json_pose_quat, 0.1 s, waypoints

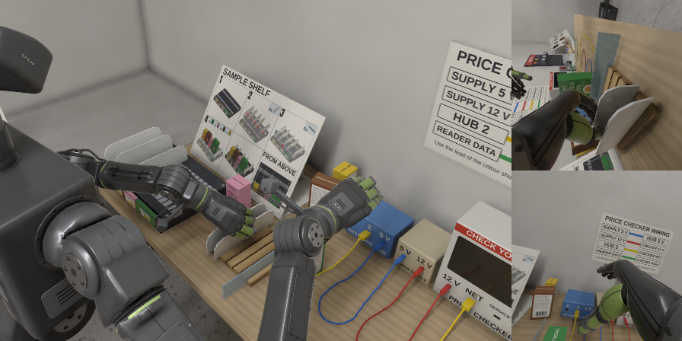R 482 -370 262, 64 26 -73, 76 -35 54, 96, tips 15 -12 123, 21 106 124, 4 106 125, -13 107 122, -28 104 102. L 458 -135 67, 71 -9 -70, 18 98 5, 9, tips 15 -35 124, 24 -59 125, 6 -58 125, -10 -40 66, -22 -39 59. Base. Camera -190 -676 887, 63 49 -61, 62 -79 0
{"right": {"position": [0.482, -0.370, 0.262], "rotation": [0.094, 0.741, 0.560, 0.358], "gripper": 0.096, "thumb": [0.015, -0.012, 0.123], "index": [0.021, 0.106, 0.124], "middle": [0.004, 0.106, 0.125], "ring": [-0.013, 0.107, 0.122], "little": [-0.028, 0.104, 0.102]}, "left": {"position": [0.458, -0.135, 0.067], "rotation": [0.389, 0.093, 0.916, -0.012], "gripper": 0.009, "thumb": [0.015, -0.035, 0.124], "index": [0.024, -0.059, 0.125], "middle": [0.006, -0.058, 0.125], "ring": [-0.010, -0.040, 0.066], "little": [-0.022, -0.039, 0.059]}, "base": [0.000, 0.000, 0.000]}

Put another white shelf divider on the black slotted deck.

{"right": {"position": [0.483, -0.370, 0.262], "rotation": [0.094, 0.741, 0.560, 0.359]}, "left": {"rotation": [0.387, 0.092, 0.917, -0.015], "gripper": 0.000, "thumb": [0.015, -0.040, 0.124], "index": [0.024, -0.055, 0.125], "middle": [0.006, -0.054, 0.125], "little": [-0.020, -0.039, 0.059]}}
